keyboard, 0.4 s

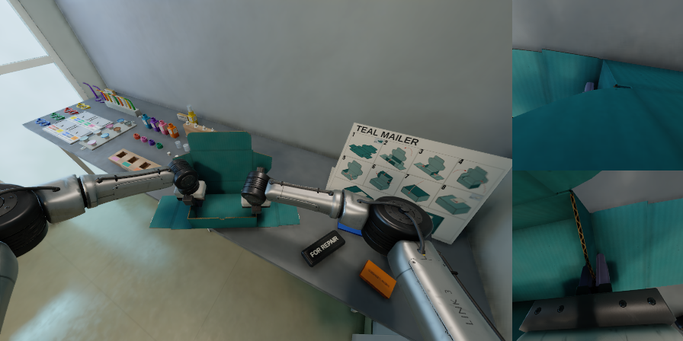R -1 562 347, -1 97 26, 100 0 3, 2. L -227 568 366, 0 100 7, 100 0 0, 16. Head 0 47. Camera 1353, 0 73 68, 100 0 0

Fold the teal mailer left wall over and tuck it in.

R> x2 L> a6 r65 s4 k1 q1
